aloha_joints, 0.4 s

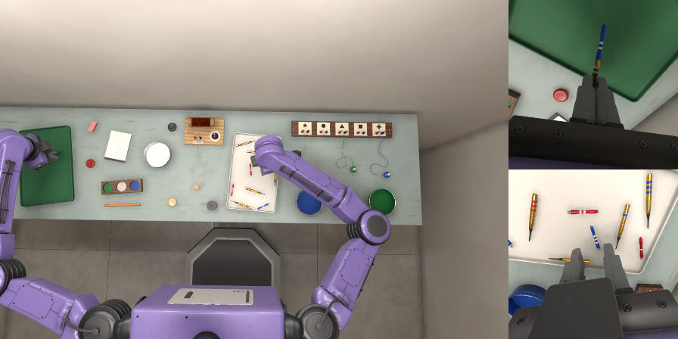R joints 70 39 104 100 -68 -112 -11, 504 -129 68, 2 4 -100, 96 26 2, 28. L joints 87 76 88 76 -62 -100 -30, 506 565 93, 2 7 -100, 88 48 5, 6. Torso joints 723. Base. Camera 341 -89 1169, 13 -1 -99, 2 -100 1
[1.513, 1.326, 1.534, 1.323, -1.089, -1.750, -0.529, 0.06, 1.222, 0.680, 1.816, 1.740, -1.193, -1.947, -0.187, 0.30, 0.723, 0.000, 0.000, 0.000]

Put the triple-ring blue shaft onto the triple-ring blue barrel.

[1.468, 1.252, 1.495, 1.182, -1.261, -1.710, -0.924, 0.00, 1.208, 0.657, 1.817, 1.715, -1.195, -1.992, -0.296, 0.30, 0.724, 0.000, 0.000, 0.000]
